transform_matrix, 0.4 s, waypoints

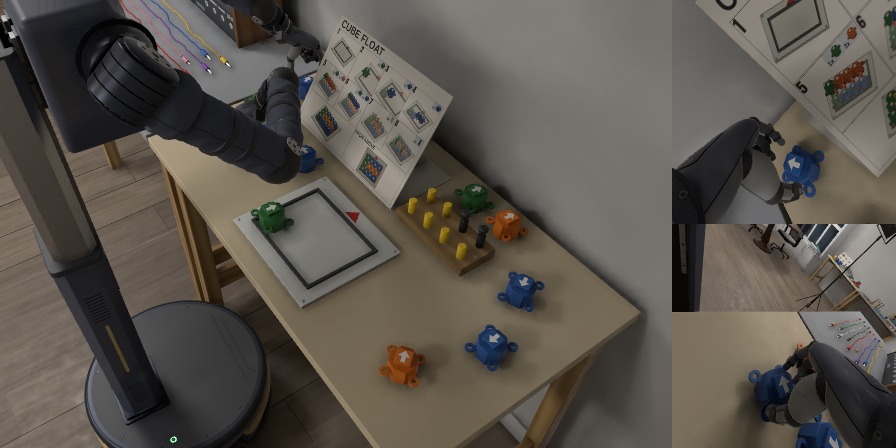R 357 113 48, 0 0 -100, -65 76 0, 39, tips 15 10 125, 15 84 126, 6 43 74, -10 40 66, -22 39 59. L 617 274 81, 0 0 -100, -98 21 0, 41, tips 15 -8 124, 15 -85 125, 6 -44 74, -10 -40 66, -22 -39 59. Camera -74 -1062 1089, 34 58 -74, 86 -51 0
right matrix: -0.760 -0.649 -0.001 0.357 -0.649 0.760 -0.005 0.113 0.004 -0.003 -1.000 0.048; gripper: 0.039; thumb: 0.015 0.010 0.125; index: 0.015 0.084 0.126; middle: 0.006 0.043 0.074; ring: -0.010 0.040 0.066; little: -0.022 0.039 0.059
left matrix: -0.207 -0.978 0.000 0.617 -0.978 0.207 -0.001 0.274 0.001 0.000 -1.000 0.081; gripper: 0.041; thumb: 0.015 -0.008 0.124; index: 0.015 -0.085 0.125; middle: 0.006 -0.044 0.074; ring: -0.010 -0.040 0.066; little: -0.022 -0.039 0.059

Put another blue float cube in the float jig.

right matrix: -0.761 -0.649 0.000 0.358 -0.649 0.761 -0.003 0.113 0.002 -0.003 -1.000 0.045; gripper: 0.032; thumb: 0.015 0.016 0.125; index: 0.015 0.081 0.126; middle: 0.006 0.044 0.074; ring: -0.010 0.041 0.066; little: -0.021 0.038 0.058
left little: -0.021 -0.039 0.060
